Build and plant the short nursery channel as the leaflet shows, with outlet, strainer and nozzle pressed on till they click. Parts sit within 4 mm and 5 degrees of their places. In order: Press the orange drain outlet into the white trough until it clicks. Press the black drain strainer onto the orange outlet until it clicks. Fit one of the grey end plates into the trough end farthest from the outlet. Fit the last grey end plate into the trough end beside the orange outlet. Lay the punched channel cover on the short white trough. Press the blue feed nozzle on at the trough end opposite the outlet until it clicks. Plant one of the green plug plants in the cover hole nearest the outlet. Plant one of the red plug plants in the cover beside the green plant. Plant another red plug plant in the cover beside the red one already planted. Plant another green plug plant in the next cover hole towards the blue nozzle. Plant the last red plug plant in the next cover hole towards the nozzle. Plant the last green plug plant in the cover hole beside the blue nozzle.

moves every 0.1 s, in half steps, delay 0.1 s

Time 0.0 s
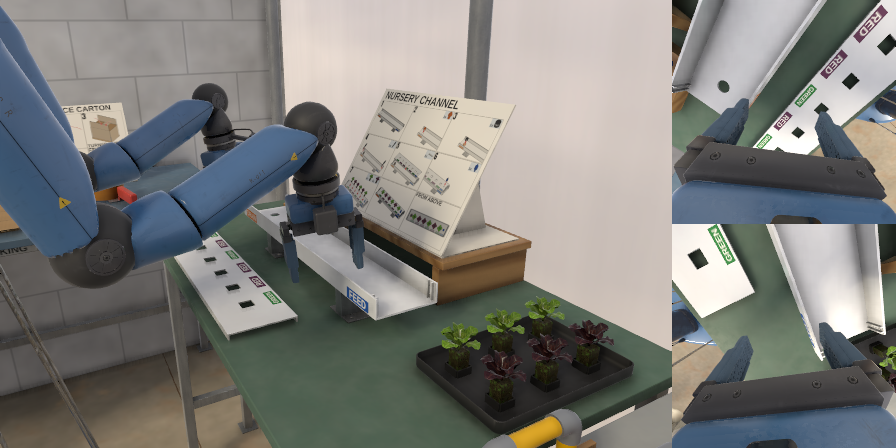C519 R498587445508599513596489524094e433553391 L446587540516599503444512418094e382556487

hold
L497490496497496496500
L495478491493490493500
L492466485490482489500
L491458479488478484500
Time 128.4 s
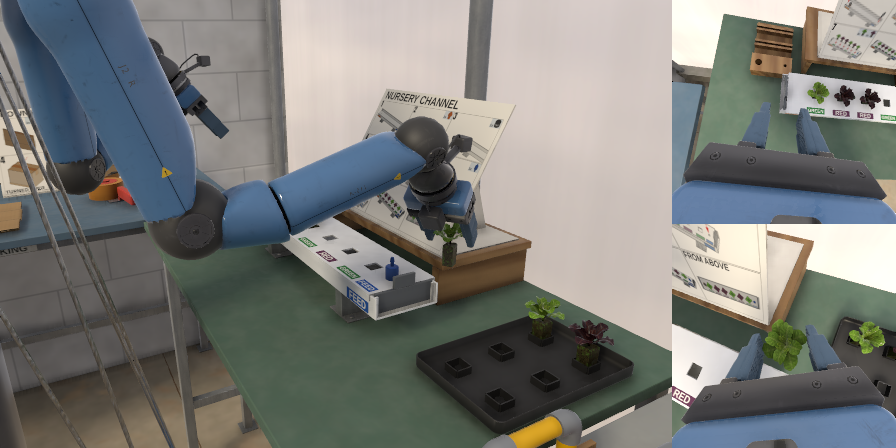C519 R549579465530578555588500453060e459549403 L436551567559577525539499408038e384553491

R449484556502464500500
R445486554502464500500
R443488551500466500500
R440488549500466502500
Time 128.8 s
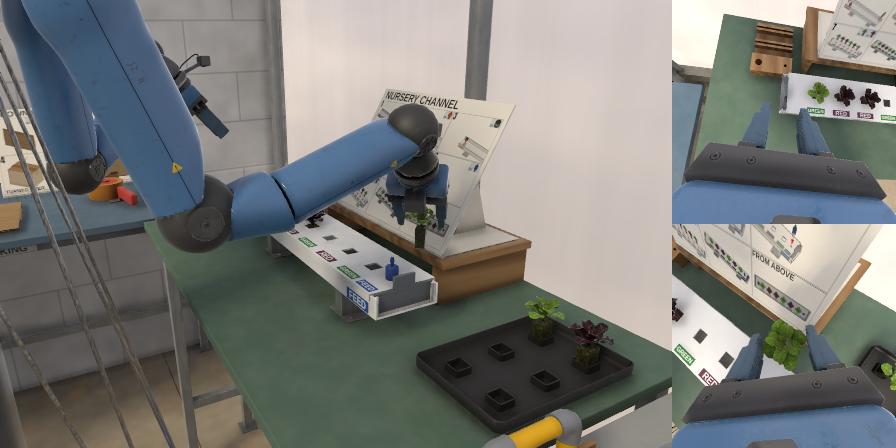C519 R537576478514578561598499478060e460548406 L436551567559577525539499408038e384553491

R438488547500464502500
R438490543500464500500
R435492542500466500500
R433492540500466500500
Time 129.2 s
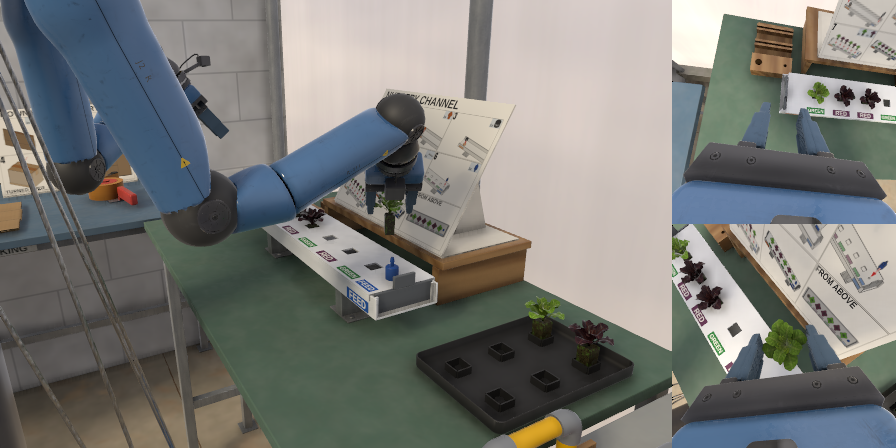C519 R523573488497578563600499505060e460548410 L436551567559577525539499408038e384553491

R430494536500464500500
R428498533500464502500
R428504531500466502500
R431510528500468500500
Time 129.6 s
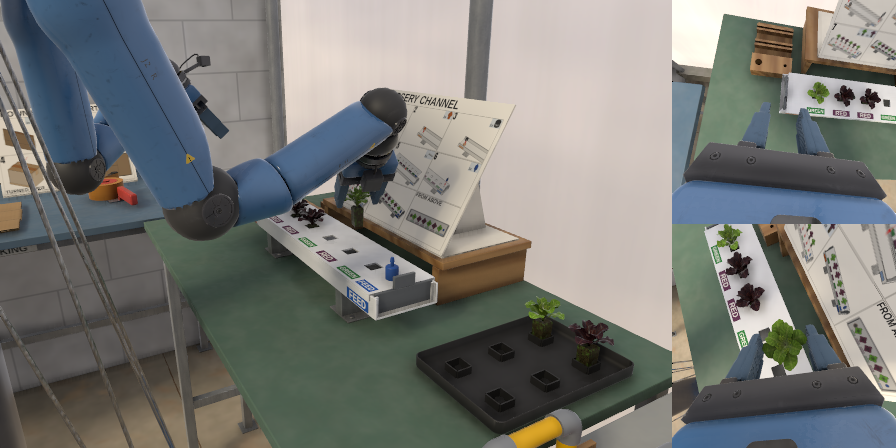C519 R508573496480578559595500532060e459547413 L436551567559577525539499408038e384553491

R448518520500476500500
R471524510500488502500
R488522504500496502500
R498514500502498500500
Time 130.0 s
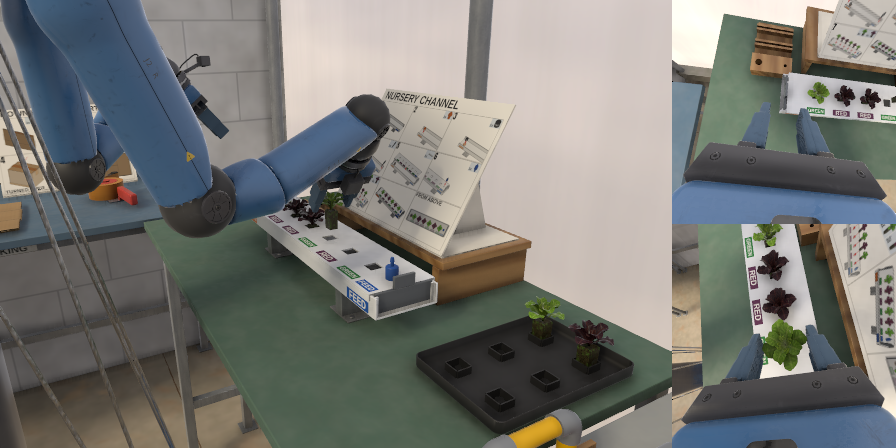C519 R498577500471578556589500545060e458547414 L436551567559577525539499408038e384553491

R500508498
hold
R500500500
hold
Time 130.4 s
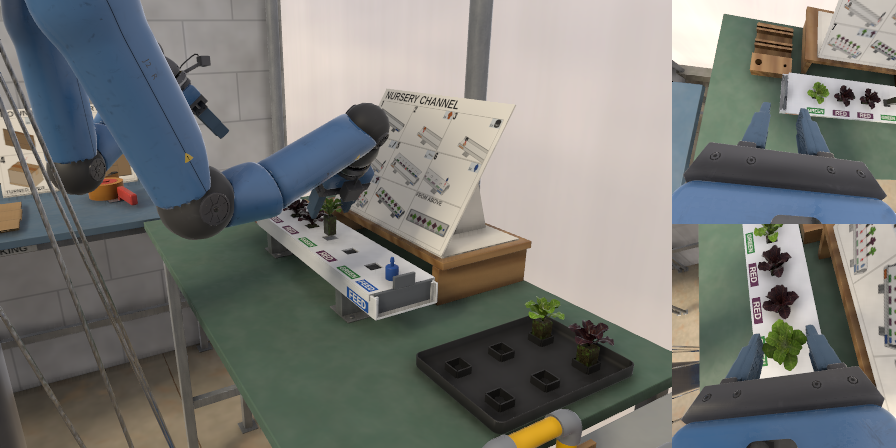C519 R498579500471578556589500546060e457548414 L436551567559577525539499408038e384553491

hold
R500510500498502500500
R500524498498504500500
R500534498500504500500
R500536498
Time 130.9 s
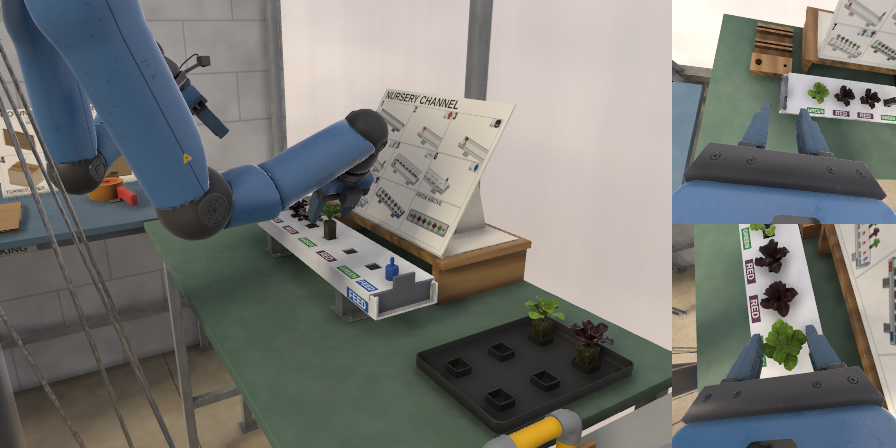C519 R498583500472578556590500544060e456548413 L436551567559577525539499408038e384553491

R500532498
R500526500
R500516500
R500508500
